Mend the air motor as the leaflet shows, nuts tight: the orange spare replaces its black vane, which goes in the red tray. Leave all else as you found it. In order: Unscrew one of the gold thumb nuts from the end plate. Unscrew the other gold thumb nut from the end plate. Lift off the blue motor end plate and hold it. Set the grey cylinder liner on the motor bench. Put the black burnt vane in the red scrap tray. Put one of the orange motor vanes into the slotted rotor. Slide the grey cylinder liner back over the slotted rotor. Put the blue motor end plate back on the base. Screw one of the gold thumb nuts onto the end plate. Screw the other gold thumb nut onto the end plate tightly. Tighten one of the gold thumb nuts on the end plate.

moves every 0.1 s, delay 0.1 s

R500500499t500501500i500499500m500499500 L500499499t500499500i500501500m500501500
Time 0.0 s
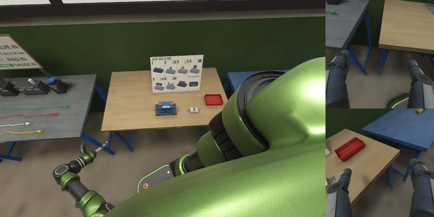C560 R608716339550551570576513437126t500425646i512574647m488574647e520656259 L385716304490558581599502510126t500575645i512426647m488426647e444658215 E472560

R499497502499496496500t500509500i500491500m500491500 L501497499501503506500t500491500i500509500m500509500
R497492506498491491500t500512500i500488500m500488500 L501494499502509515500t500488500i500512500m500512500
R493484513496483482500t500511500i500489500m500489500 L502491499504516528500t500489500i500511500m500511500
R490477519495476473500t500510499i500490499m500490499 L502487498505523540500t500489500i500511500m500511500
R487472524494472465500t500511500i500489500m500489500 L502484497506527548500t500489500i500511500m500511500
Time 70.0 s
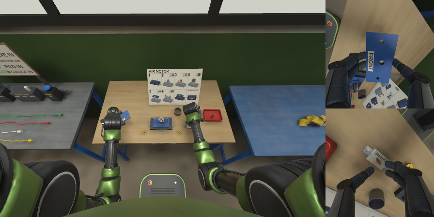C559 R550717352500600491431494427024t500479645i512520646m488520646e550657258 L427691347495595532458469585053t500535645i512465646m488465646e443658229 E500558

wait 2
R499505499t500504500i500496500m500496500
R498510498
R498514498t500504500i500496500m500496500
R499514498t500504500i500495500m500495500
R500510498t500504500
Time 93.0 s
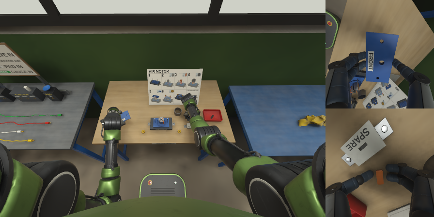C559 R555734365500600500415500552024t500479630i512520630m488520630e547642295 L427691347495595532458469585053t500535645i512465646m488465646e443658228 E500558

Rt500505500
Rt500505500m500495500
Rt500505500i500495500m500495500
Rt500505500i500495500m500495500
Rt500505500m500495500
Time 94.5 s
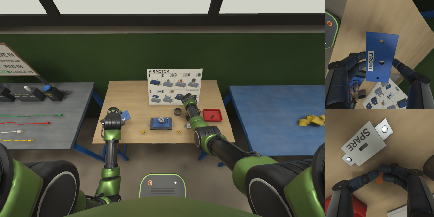C559 R555734365500600500415500552002t500490629i512506630m488512631e547642295 L427691347495595532458469585053t500535645i512465646m488465646e443658228 E500558

hold
R501499499
hold
hold
R500499499
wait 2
R500497499
R500494499
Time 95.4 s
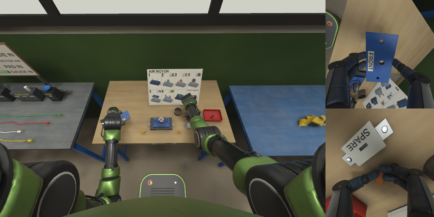C559 R555734364500600500415500552002t500490629i512506630m488512632e547642295 L427691347495595532458469585053t500535645i512465646m488465646e443658228 E500558

R500491499
R500489498
R501488499
R501487499
R501485499
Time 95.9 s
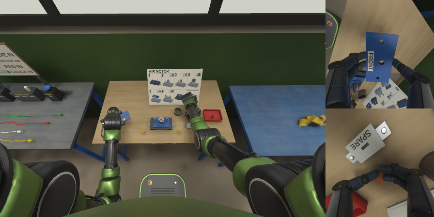C559 R555730365500600500414500552002t500490629i512506630m488512632e548644293 L427691347495595532458469585053t500535645i512465646m488465646e443658228 E500558

R500483498
R500479499
R500478499
R500483499
Rt500502499m500494496
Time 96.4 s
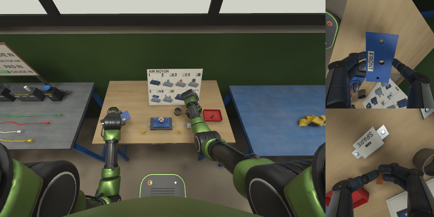C559 R555723365500600501414500552002t500490629i512506630m488512632e548645290 L427691347495595532458469585053t500535645i512465646m488465646e443658228 E500558

R500496499
hold
hold
hold
hold
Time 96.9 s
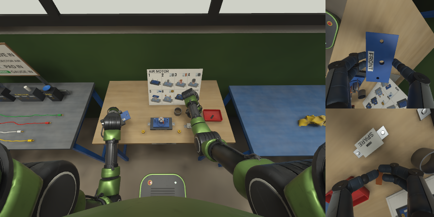C559 R555721365500600500414500552002t500490630i512506630m488512630e548646290 L427691347495595532458469585053t500535645i512465646m488465646e443658228 E500558

R501498497506503506500m500496498
R501497495511505512500
R502497493516508518500
R502496492517509521500
R502497492517511523500
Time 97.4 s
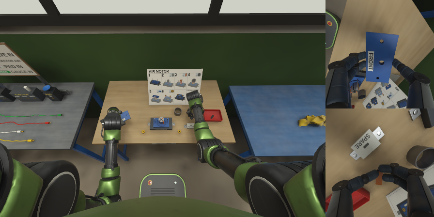C559 R555721364488598512419483556002t500490630i512506630m488512630e551649282 L427691347495595532458469585053t500535645i512465646m488465646e443658228 E500558

R502496492516513525500
R501497492515514527500
R501496492515516528500
R501496491514518529500
R501496490513519530500
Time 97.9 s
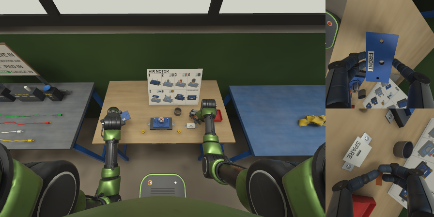C559 R554719362459583538444444561002t500490630i512506630m488512630e556655267 L427691347495595532458469585053t500535645i512465646m488465646e443658229 E500558

R500496490513521532500
R500496490512522533500
R499496490511524533500
R499496490509525534500
R499496490508526534500
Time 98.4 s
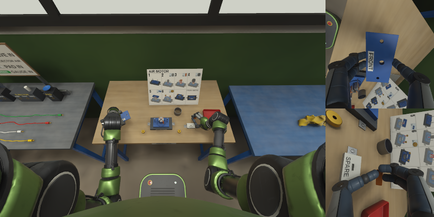C559 R554717359445551565495419559002t500490630i512506630m488512630e556658254 L427691347495595532458469585053t500535645i512465646m488465646e443658229 E500558

R499496490507526534500
R498496490507526534500t500504498m500496499
R497496490506526533500
R497496490505525532500
R498495491503524531500
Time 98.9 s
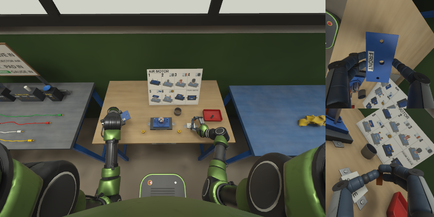C559 R553715356457520588552426542002t500490629i512506630m488512631e553659243 L427691347495595532458469585053t500535645i512465646m488465646e443658229 E500558

R498496491502522530500
R497496492502520529500
R497496492502518527500
R497496493501517525500
R498496493500515522500
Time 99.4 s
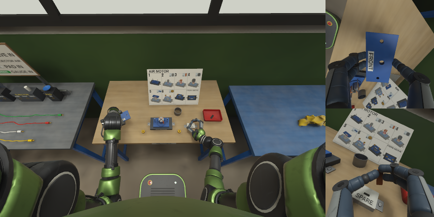C559 R553713353480504598587455519002t500490629i512506630m488512631e549658235 L427691347495595532458469585053t500535645i512465646m488465646e443658229 E500558

R498496494500513520500
R499496494500512518500
R498498495500510516500
R499506496
R499515497500503506500
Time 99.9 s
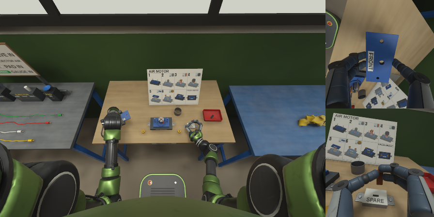C559 R552712352497501600598480503002t500490629i512506630m488512632e548658230 L427691347495595532458469585053t500535645i512465646m488465646e443658229 E500558

R500522498
R500522499
R500516499
hold
hold
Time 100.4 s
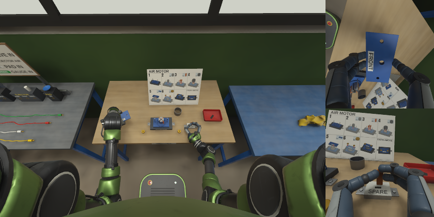C559 R552719351499501600599484501002t500490629i512506630m488512632e550658234 L427691347495595532458469585053t500535645i512465646m488465646e443658229 E500558

hold
R500500499
hold
hold
hold
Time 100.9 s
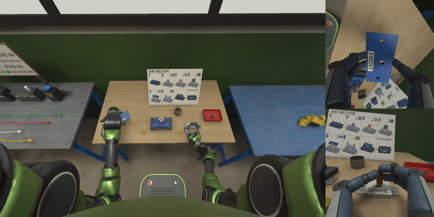C559 R552720351499501600599484501002t500490629i512506630m488512632e550658235 L427691347495595532458469585053t500535645i512465646m488465646e443658229 E500558

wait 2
R499500499501500501500
R499501499501500503500
R499503499
R500505499
R500506499m500494497
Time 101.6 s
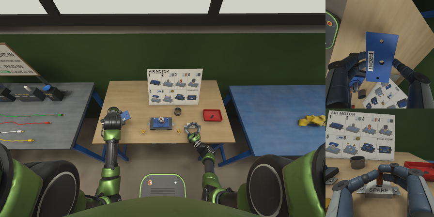C559 R552720351499501600599486501002t500490629i512506630m488512632e551658236 L427691347495595532458469585053t500535645i512465646m488465646e443658229 E500558

R500505499
hold
hold
hold
hold
R500502499
